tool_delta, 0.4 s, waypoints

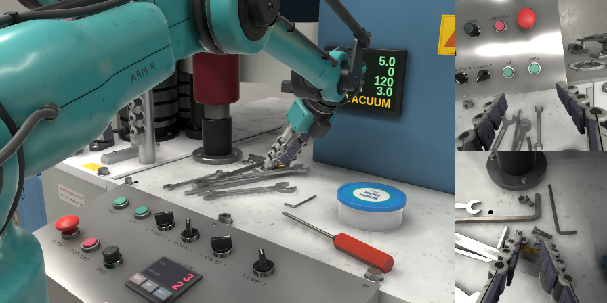R 114 322 993, -38 81 44, 83 10 54, 29. L -193 220 826, 5 100 -3, -77 6 64, 75. Camera 354, 0 29 96, 100 1 0

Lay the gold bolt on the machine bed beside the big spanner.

R514486466504514508492 L477477478527495479445
